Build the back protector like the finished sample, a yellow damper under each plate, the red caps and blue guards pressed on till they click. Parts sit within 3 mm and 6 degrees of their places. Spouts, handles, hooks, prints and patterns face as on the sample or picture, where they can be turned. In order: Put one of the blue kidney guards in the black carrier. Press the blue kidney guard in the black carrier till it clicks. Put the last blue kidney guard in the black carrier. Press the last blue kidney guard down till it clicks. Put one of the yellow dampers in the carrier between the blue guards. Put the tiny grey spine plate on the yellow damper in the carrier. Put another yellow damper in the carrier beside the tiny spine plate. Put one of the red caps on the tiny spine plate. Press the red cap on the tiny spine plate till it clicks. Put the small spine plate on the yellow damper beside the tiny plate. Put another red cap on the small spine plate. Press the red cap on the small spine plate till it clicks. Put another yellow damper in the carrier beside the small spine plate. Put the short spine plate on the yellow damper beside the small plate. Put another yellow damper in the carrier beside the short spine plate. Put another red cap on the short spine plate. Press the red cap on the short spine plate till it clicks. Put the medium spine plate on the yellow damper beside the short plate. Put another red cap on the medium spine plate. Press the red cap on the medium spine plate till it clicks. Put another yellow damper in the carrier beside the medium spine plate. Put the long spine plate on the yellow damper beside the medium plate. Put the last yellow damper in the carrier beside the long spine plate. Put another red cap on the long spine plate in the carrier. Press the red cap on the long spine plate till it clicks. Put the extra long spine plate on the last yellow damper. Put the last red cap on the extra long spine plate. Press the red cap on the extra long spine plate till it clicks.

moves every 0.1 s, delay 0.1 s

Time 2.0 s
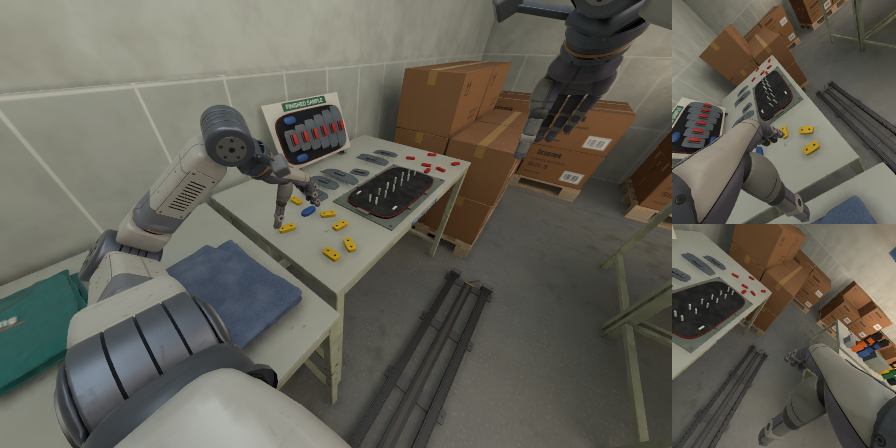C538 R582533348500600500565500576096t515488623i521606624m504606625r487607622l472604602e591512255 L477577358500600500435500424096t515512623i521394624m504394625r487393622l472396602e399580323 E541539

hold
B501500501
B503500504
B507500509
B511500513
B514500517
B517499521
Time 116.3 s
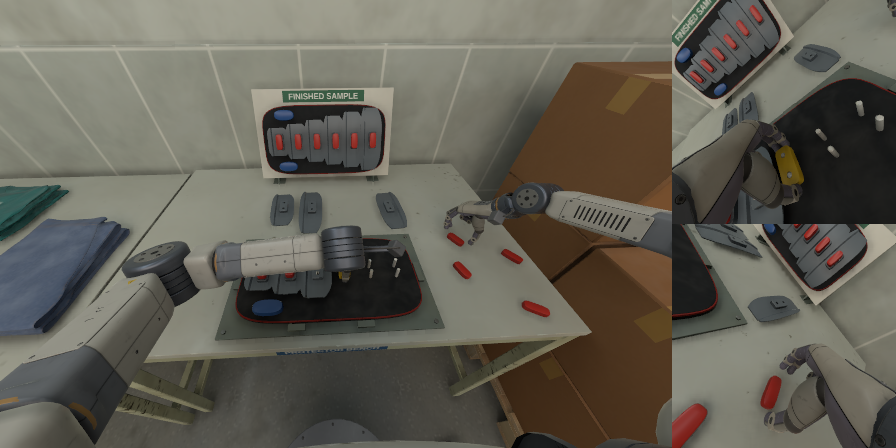C544 R595627372500600500447500585066t515506625i524587626m506587626r490540566l479539559e633551278 L505623338500600499505499400055t515488624i524419625m506418625r490458556l478458551e424587307 E496544

R499513500t500511500i500489500m500488500 L500509500
R499507500t500511500i500489500m500488500 L500506500t500488499i499506500m501506499
Rt500510500i500489500m500489500 L500504500t500496500i500502500m500502500
R501503499t500500499i500499500m500500499 L500501500t500501500i500499500m500499500
Rt501506499i499498499m500498499r500500499l500500499 L500491500t500503500i500497500m499497500
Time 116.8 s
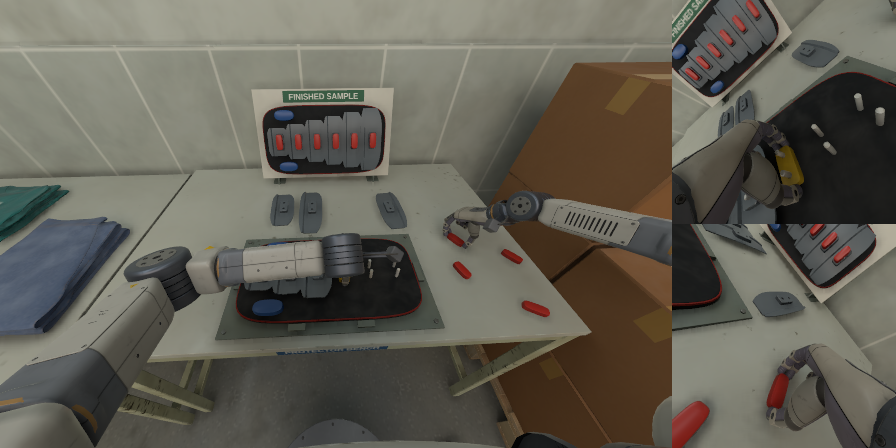C544 R595631372500600501447499585049t515512625i524576626m506576626r490540566l479539559e632553280 L506627338500600500505500400056t515489625i524418625m506418625r490458556l478458551e424589307 E496544

Rt501512499i499496499m500496499r500500497l500500497 L499478502500499500500t500501500i500499500m500498500e500486506
R501500500t501515499i499494499m500494499 L494468509t500502500i500497500m500497500
R501495500r500500497l501500497 L487467519t500506500i500493500m500494500r500502502l500501502
R500483500t501515498i499491499m500492498r500500497 L478478530m500494500r500502506l500501503
R497470499500502500500t501515498r500500497l501501498 L471491539500499500500
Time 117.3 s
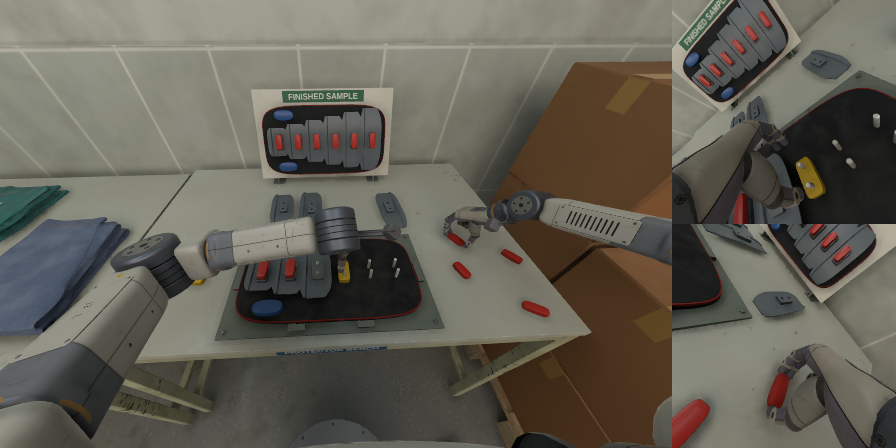C544 R595630372500600500447500585048t515514624i524577625m506577625r490540563l479539556e632553279 L501614343500600500506500400068t515495625i524412626m506412625r490459557l478459552e422582308 E496544

R485464495500504500500r500500497l500500498e503486492 L468498542l501502504
R473464491500505500500e502485494 L468500543r500500502
R462474488500506500500r500501497l500500498e500488498 L468500543501499499500r500500502l501501503
R454485485500507500500e497490504 L468500544r500500502
R450494484499506501500e494491510 L468500543500499500500r500500502l501500502
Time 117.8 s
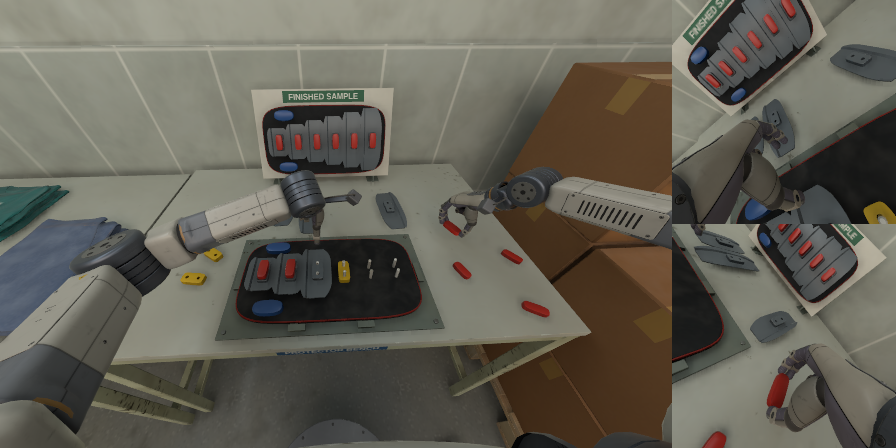C544 R583614367500600501454500589048t515514624i524577625m506576625r490540558l479540553e633547276 L484613366500600500508500400072t515497625i524410625m506410625r490460563l479461557e412578306 E496544

R449497484499506501500r500501499l500501499 L468500543500499500500r500500502l500500502
R449500484500507500500 L468500544r500500502
R449500484500507500500 L469500543501499500500e500492502
R449500484500507501500r499501499l500501499 L468500543e504490505
R449500484499506501500 L468501543501499500500
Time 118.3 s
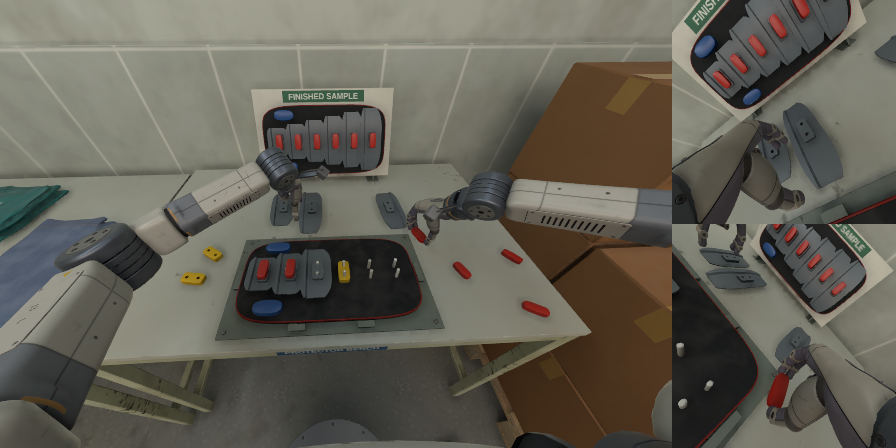C544 R555613358500600501465500594048t515514624i524577625m506576625r490541557l478541552e628543284 L467613389500600499509499400072t515497625i524410625m506410625r490460566l478461560e410575306 E496544

R450501484499506501500 L469504542501499500500
R449500484500507500500e470492534 L472506540
R449500483500507500500e463492536 L479512530501499500500
R449499484500506500500e460495535 L487516518
R449500484500506500500e456497534 L494512509
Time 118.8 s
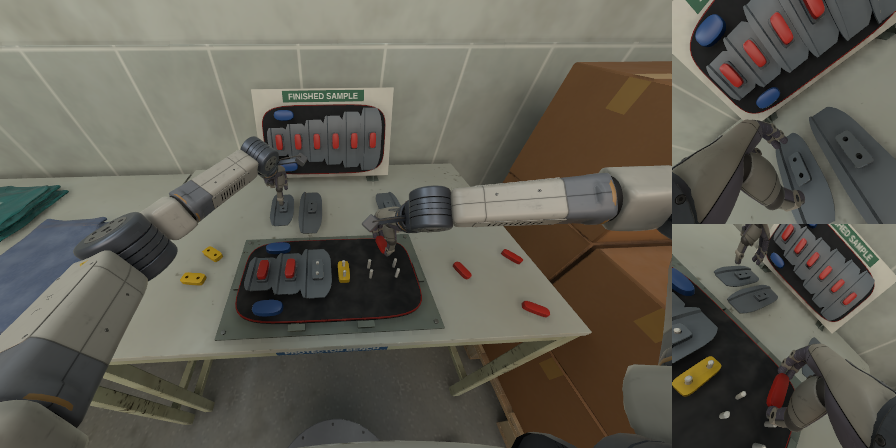C544 R528613350500600500476500597048t515514624i524577625m506576625r490542556l478542551e613539301 L453617408501600500511500401072t515497625i524410625m506410625r490460566l478461560e416572309 E496544

R450501484500507500500e453497532
R449500484500507501500e449498529
R449500483500506501500e445501526 L500500499
R451501484499506500500e445500521
R453502485500506500500
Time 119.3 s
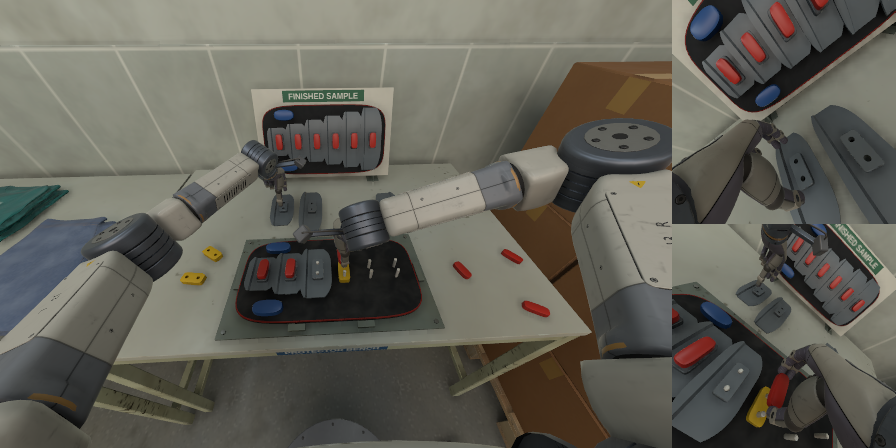C544 R501613341500600500488500599048t515514624i524577625m506576625r490542556l478542551e587539318 L452619409500600500511500401072t515497625i524410625m506410625r490460566l478461560e418573310 E496544

R465507489500505500500
R479510493500503500500
R491508497
hold
hold
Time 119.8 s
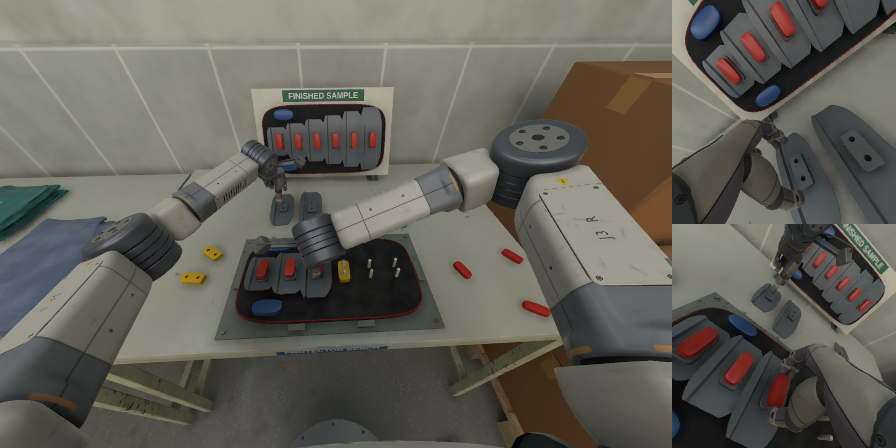C544 R488616336500600500494500600048t515514624i524577625m506576625r490542556l478542551e568541323 L452618409500600500511500401072t515497625i524410625m506410625r490460566l478461560e418573310 E496544

R500499500500501500500
hold
R500500500500500500500
R500501501
R500503501
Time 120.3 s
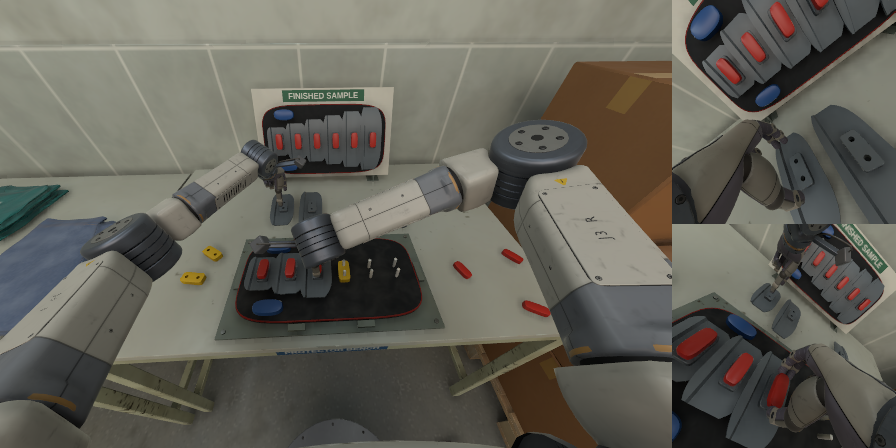C544 R488616336500600500495500600048t515514624i524577625m506576625r490542556l478542551e568541323 L452618409500600500511500401072t515497625i524410625m506410625r490460566l478461560e418573310 E496544

R500504502
R500505501
R500505501
R500506500
R501506500
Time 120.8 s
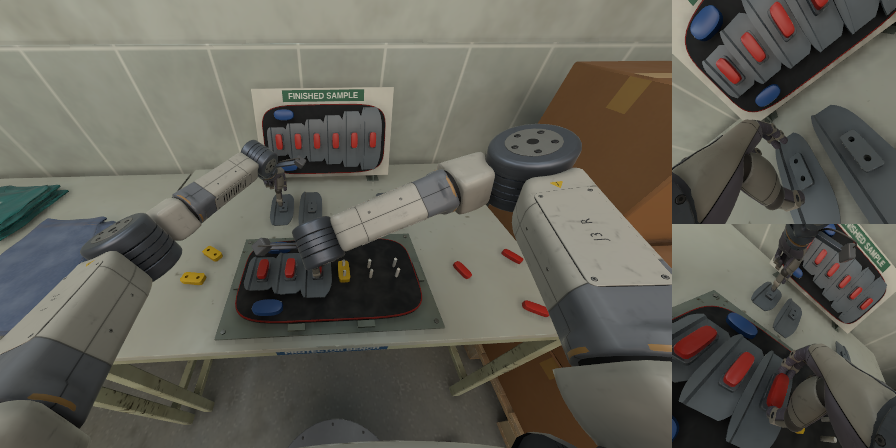C544 R488618337500600500495500600048t515514624i524577625m506576625r490542556l478542551e568542323 L452618409500600500511500401072t515497625i524410625m506410625r490460566l478461560e418573310 E496544

hold
R500501500
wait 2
R500499500t500508499i500496499m500496499
R500498500t500501500i500500501m500499500
R500496500t500498500i500502500m500502500
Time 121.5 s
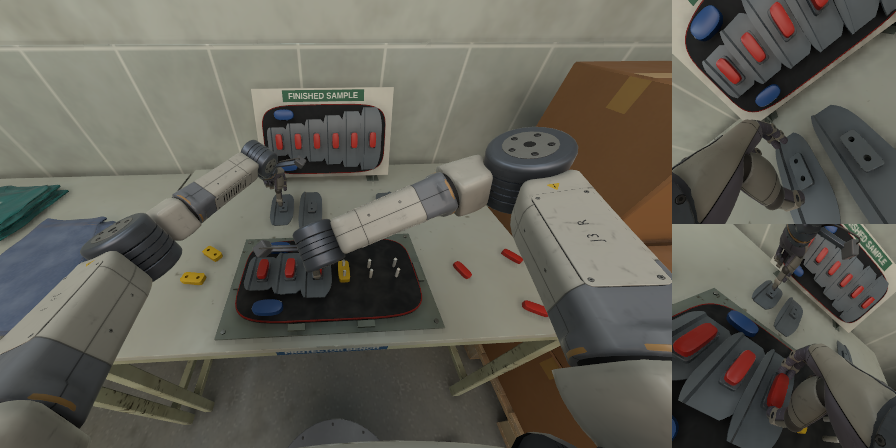C544 R488619337500600500495500600048t515513624i524577625m506576625r490542556l478542551e568543324 L452618409500600500511500401072t515497625i524410625m506410625r490460566l478461560e418573310 E496544

R500493499t500496500i500504500m500504500
R500491498t500494500i500508499m500508500r500499502l500499501
R500490495t500496500m500507500r501497503l501497503e500491499
R501492488t500499500i500504500r500499506l501498505e499491499
R501495482r500500504
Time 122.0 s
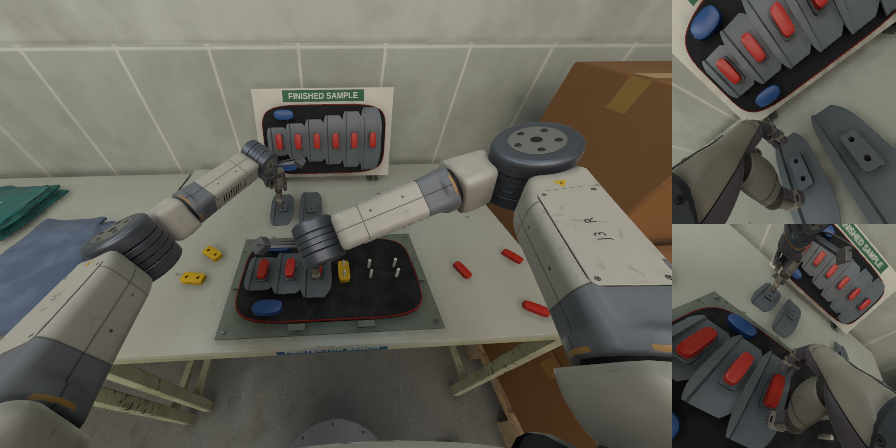C544 R488616336500600500495500600062t515507624i524585625m506584625r490540558l478540552e568541323 L452618409500600500511500401072t515497625i524410625m506410625r490460566l478461560e418573310 E496544

R500500480t500501500r500499503l500500502
R500504482r500500502l500500502
R500508489r500500502
R500510496r500500502
R500512500r500500502l501500502
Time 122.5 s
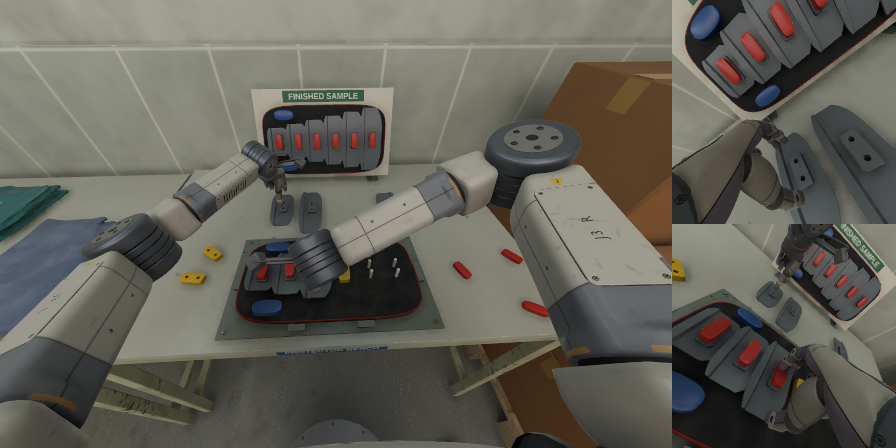C544 R489616327500600500495500600063t515508624i524586625m506586625r490540564l478539557e566541323 L452619409500600500511500401072t515497625i524410625m506410625r490460566l478461560e418573310 E496544

R501517500
R501521500
R501525499r500500501l500500501
R501525499m501501502e499510502
hold
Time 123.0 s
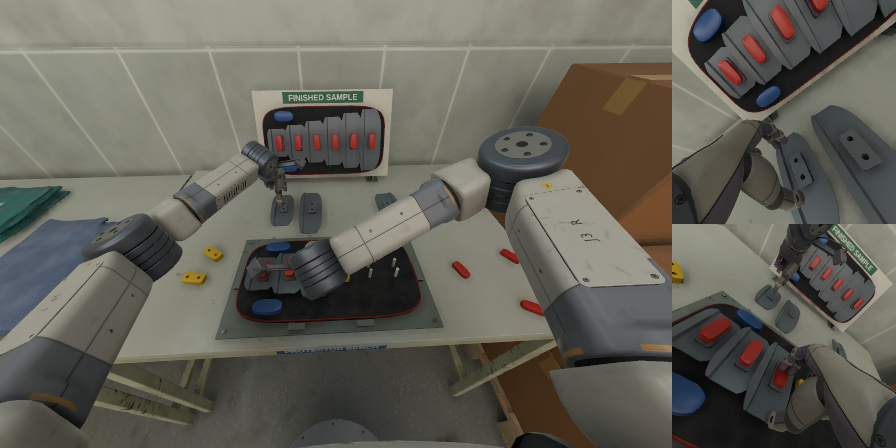C543 R488618329498600506495494600061t515508624i523585625m505584623r490540566l479539559e565544325 L452618410500600501511501401072t515497625i524410625m506410625r490460566l478461560e417573311 E496544

R501524500m502502503
hold
R501522500m502502504 L499505504
R501511500i501501502m502503504 L499515504
R502500500491498498500t500506500i500493501m501496503 L499526504499499500500
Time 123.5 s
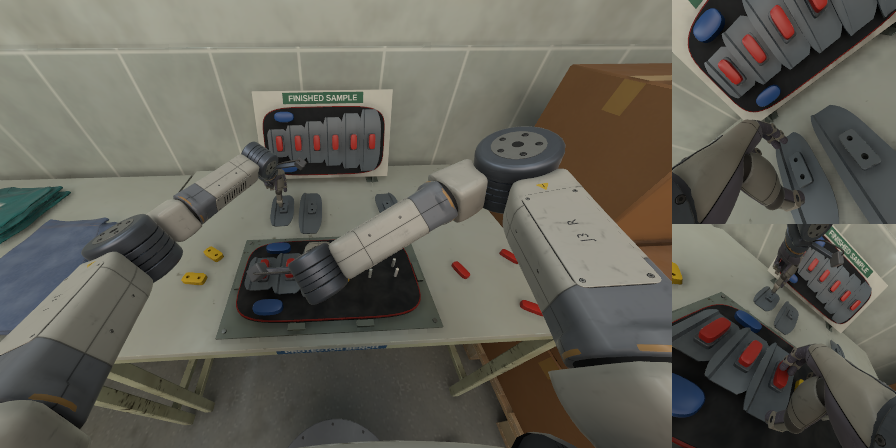C543 R488618329498600508495492600061t515508624i524585625m506584623r490540566l479539560e564544325 L452619410500600501511501401072t515497625i524410625m506410625r490460566l478461560e417573311 E496544

R508492502492493499500t500512500i500488500m500488501 L500528503
R517486503495487499500t500512500m500488500 L501521501t500495500i500506500m500506500
R527487503498483500500t500503500i500499500m500498499e548486487 L501511499t500489500i500512500m500512500
R534494503499482500500t500507499i499497500m500497499r500501498l500500499e556491483 L501505499t500489500i500512500m500512500
R537500505499481500500t500500499i500498500r500501500l501500500e558497478 L500504500t500490500i500511500m500511500
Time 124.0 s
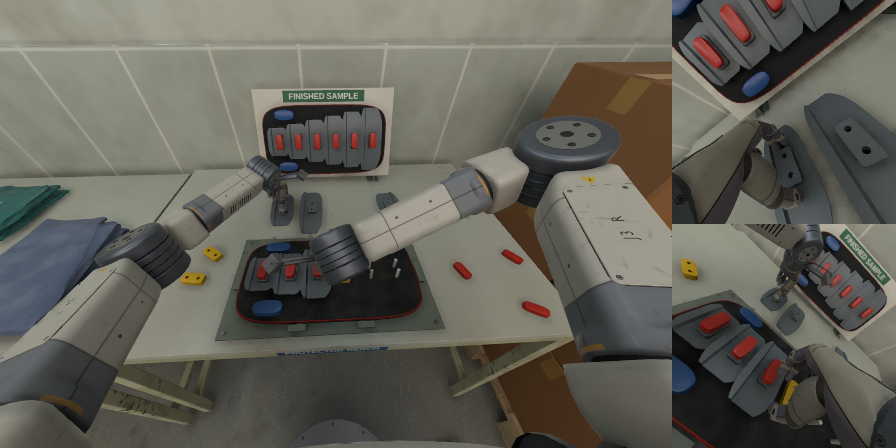C544 R495613328500600501479499598040t515519625i524574626m506574626r490540566l479539560e578538321 L452629409500600500512500401061t515492625i524416625m506416625r490460566l478461560e420578309 E496544

R537501506499481500500t500505499i500495499m500494499r500500499l500500499e558497473 Lt500498500i499500500m500501500
R536500506499481500500t500501500i500498500m500499500r500500501l500500501 Lt501491499i499501499m500502499r500500498l501499498
R535500506500481500500t500507500i500496500m500498500r500500499l500500499 Lt501484499i499504499m500504499r500500497
R536501506500481500500t500498501i500502501m500502501r500500501l500500501 Lm500505499l501500497
R537501505500481500500i500502500e539497464 L500503500t501484499i500508500m500508499r500500497l501500497
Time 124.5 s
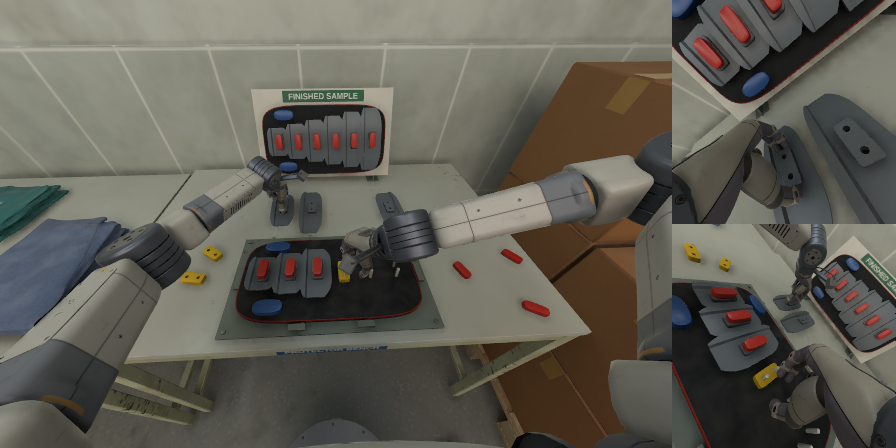C544 R514613331500600500446500584031t515524624i524570625m506571625r490540566l479539559e607537307 L452629410500600501512500401056t515490624i523419625m506419625r490460564l479460558e420578310 E496544

R537501506500481500500e534498464 L499500500r500500497
R536500506500481500500e533508464 L499495500r500500497l500500498
R536500506500481500500e529516466 L500483500r500500497l500500498
R536500506500481499500e523517471 L503470498500501500500
R537501505500481499500e518513474 L509463488r500499497l500499498
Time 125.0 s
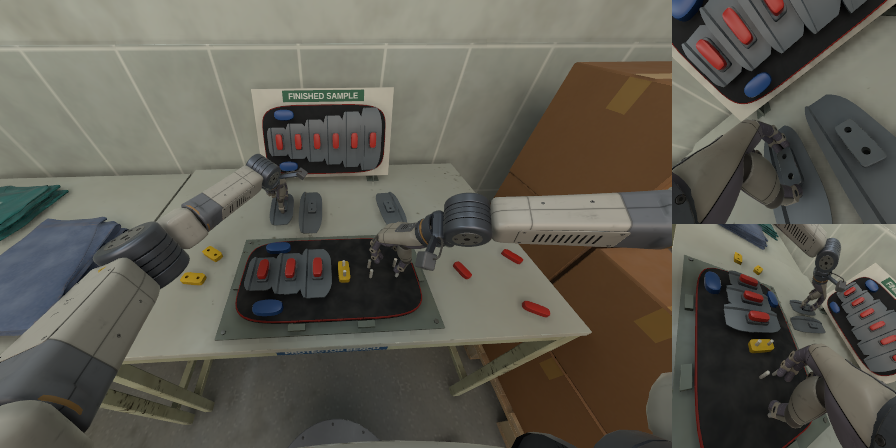C544 R534613334499600500421499561036t515521625i524572625m506572626r490540566l478539560e626540287 L452626409500600500512500401055t515490625i524420626m506419625r490460560l479461554e419576309 E496544

R536501504500481499500 L516463477
R535500505500480500500 L523472468500501500500e482492495
R536500505500480500500 L529482461t500484498r500499499l500499499e484497494
R537501505500480500500 L532493457499501500500e489502495
R536500505500480500500 L532498456499501500500e493505496
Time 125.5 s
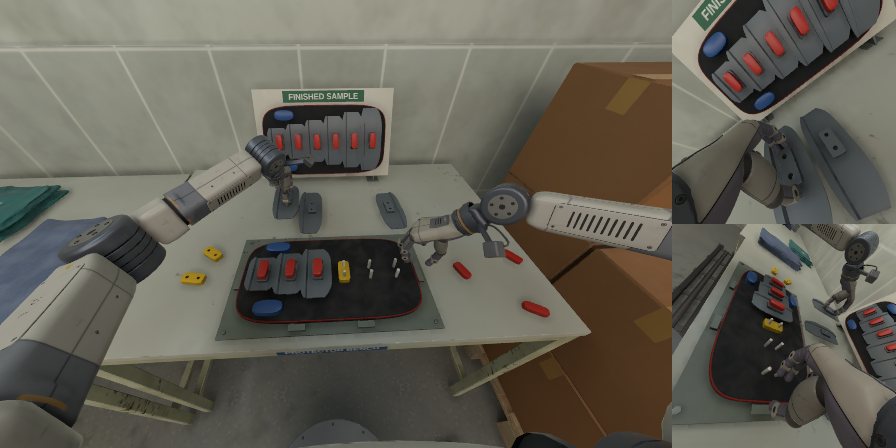C544 R553613337500600500405500531036t515521625i524572625m506573626r490540566l478539560e633547276 L462611397500600501510501401055t515490625i524420626m506419625r490459557l478459552e411572308 E496544

R536500505500480500500 L532500456499501500500i499508499r500499499l500499499e497506497
R536500506500481500500 L532501456499501500500e500507498
R536502505500481499500 L533501457499501500500e503505500
R536504505500481499500 L533501456
R535507506500481499500 L533501456499501500500
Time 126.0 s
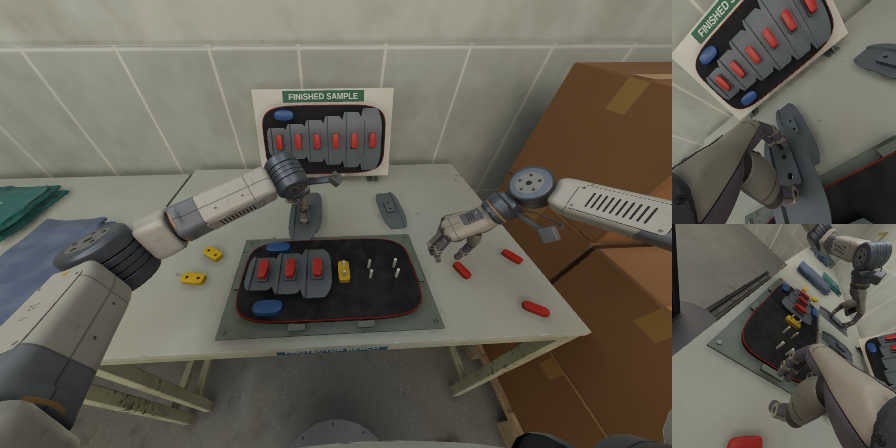C544 R573613340499600500400499496036t515521625i524572625m506573626r490540566l478539560e634549274 L479610374500600501509501400055t515489624i524420626m506419625r490458556l478458551e410575306 E496544

R534510506500481500500 L532501456499502500500
R527514504500482500500 L533500457
R518518502500485499500 L532501457e520504506
R509513501500491499500 L532503457499501500500t502485498r499499500
R503505501 L529505461
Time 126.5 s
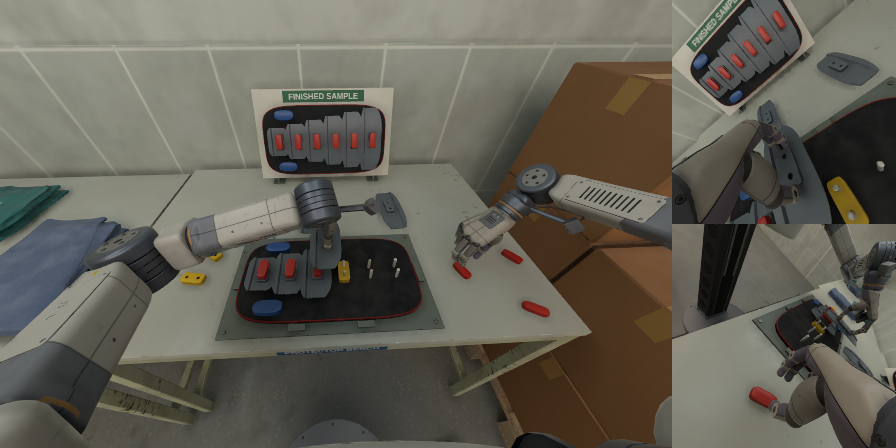C544 R588619342499600500407499464036t515521625i524572625m506573626r490540566l478539560e631551280 L496610350500600500507500400055t515489624i524420626m506419625r490458556l478458551e417578308 E496544

L521511472500501500500
L512515484
L504512493
L501504498
hold
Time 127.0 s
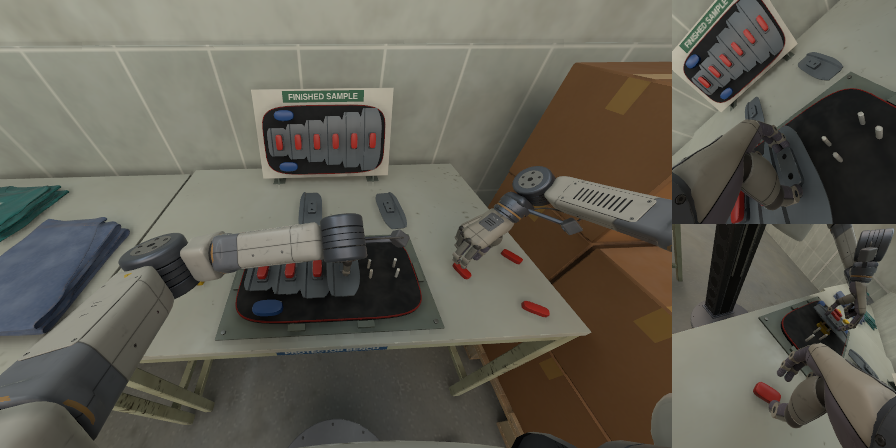C544 R589621343500600500408500462036t515521625i524572625m506573626r490540566l478539560e631551281 L506615338500600500505500400055t515490624i524420625m506420625r489457556l478458551e425583309 E496544

hold
L500502501
L500505502
L500506502
L500505501
L500505500
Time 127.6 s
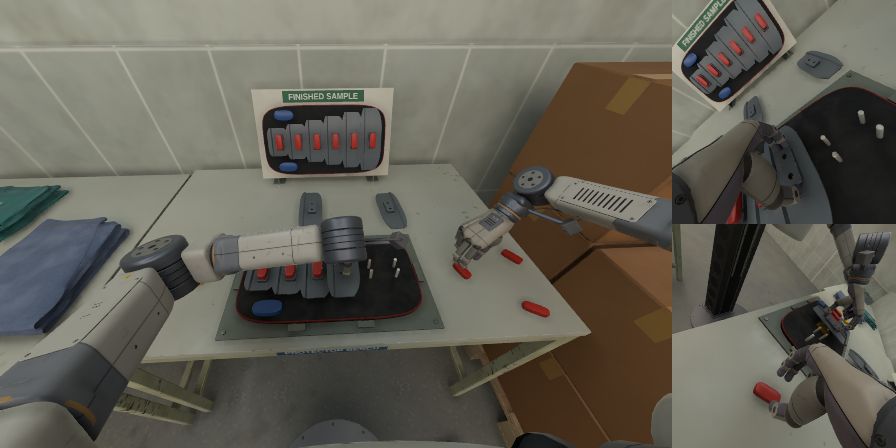C544 R589621342500600500408500462036t515521625i524572625m506573626r490540566l478539560e631551281 L506617338500600500505500400055t515490624i524420625m506420625r489457556l478458551e425584308 E496544

L500505500
L500503500t500484499
hold
hold
R500513500 L500505500
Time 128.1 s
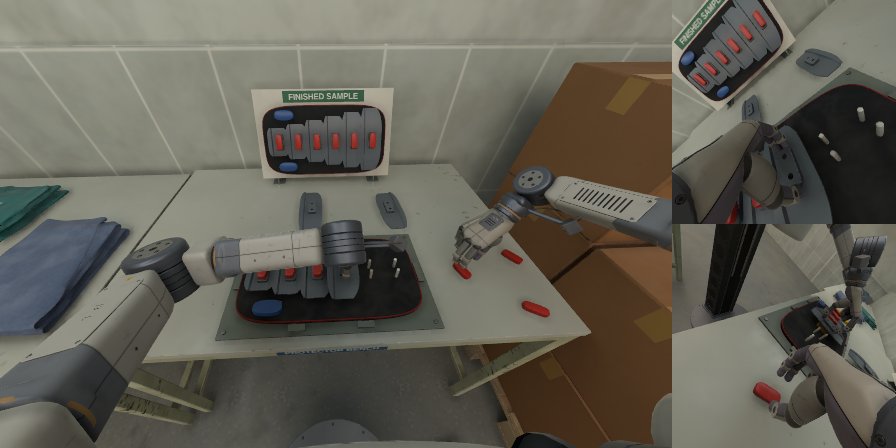C544 R589621343500600500408500462036t515521625i524572625m506573626r490540566l478539560e631551281 L506619338500600500505500400055t515490624i524420625m506420625r489457556l478458551e425585308 E496544

R500524500500501500500 L500509500
R500526500e497506505 L500510500
R500520501t500506500i500495500m500494500e497502505 L500507500t501488499i500505499m500506499e499499500
R500513500 Lt500496500i500502500m500502500e499498501
R500507500t500506500i500495500m500494500 L500499500t500501500i500499500m500499500
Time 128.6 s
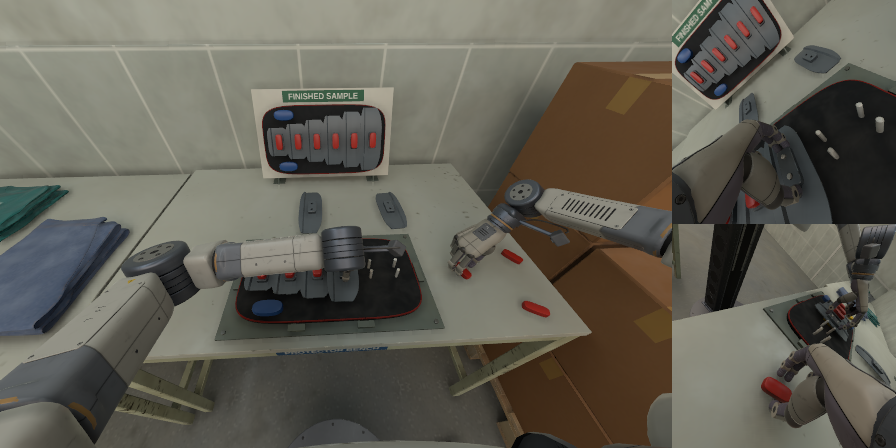C544 R589630343500600500407500462034t515522625i524571625m506571626r490540566l478539560e630553283 L506623338500600500505500400055t515490624i524420625m506420625r489457556l478458551e424586307 E496544

Rt500505500i500495500m500494500 L500489500499502500500t500503500i500497500m500497500
R500504500t500506500i500495500m500494500 L497478501499505500500t500501500i500499500m500499500
Rt500506500i500495500m500494500 L485476500500511500500t500503500i500497500m500497500
R500503499t500502500m500499500 L471482499500516500500t500505500i500492500m500492500r500500503l500501501
R499501499t500507498i500497499m500497498r500500499l501500499 L462490500500519500500m500493500r500502506l500502503
